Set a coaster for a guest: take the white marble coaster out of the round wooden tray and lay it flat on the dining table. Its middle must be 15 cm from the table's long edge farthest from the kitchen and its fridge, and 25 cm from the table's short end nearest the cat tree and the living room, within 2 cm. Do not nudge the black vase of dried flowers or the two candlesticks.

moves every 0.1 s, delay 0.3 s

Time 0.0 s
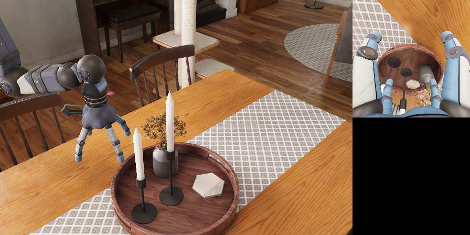C535 R446659438500600500573500569150t500414647i586500647m500586647r414500647e384615457

hold
B496503505
B486510518
B473518535
B462524549
B456528556
B455528556
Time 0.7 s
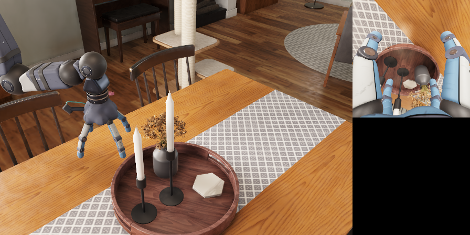C535 R446659445500600500570500571150t500414647i586500647m500586647r414500647e384615460

B461525549
B471519537
B484510520
B499504507
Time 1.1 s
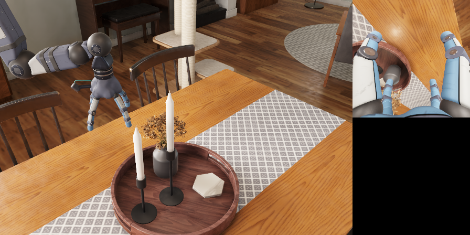C535 R443659481500600500558500582150t500414647i586500647m500586647r414500647e380615484

B513506506
B525514512
B536522519
B544528524
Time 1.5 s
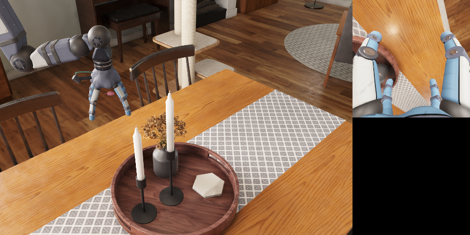C535 R441659493500600500553500585150t500414647i586500647m500586647r414500647e376615495

B548531527
B549532528
B546530526
B540526523
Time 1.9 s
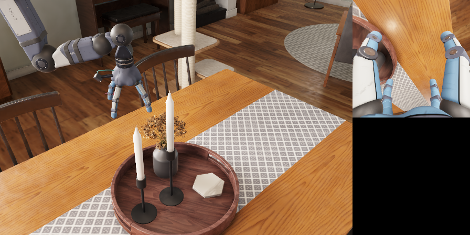C535 R461659498500600500548500588150t500414647i586500647m500586647r414500647e393615496

B532520518
B519513511
B506505504
hold
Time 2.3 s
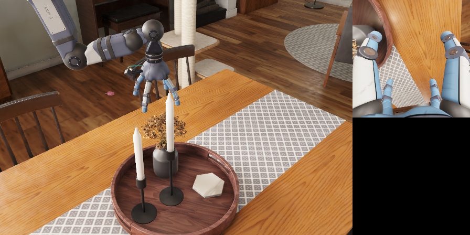C535 R484659506500600500541500591150t500414647i586500647m500586647r414500647e417615500

hold
hold
hold
hold
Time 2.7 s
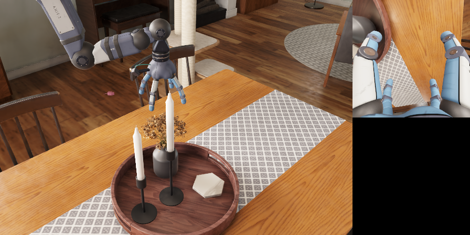C535 R487659508500600500540500592150t500414647i586500647m500586647r414500647e423615501

R507497499500503500500t500503500i497500500m500497500r503500500
R516494498500507500500t500507500i493500500m500493500r507500500
R529489494500515500500t500510500i490500500m500490500r510500500
R538485489500524500500t500511500i490500500m500490500r510500500
R542483483500532500500t500509500i490500500m500490500r510500500
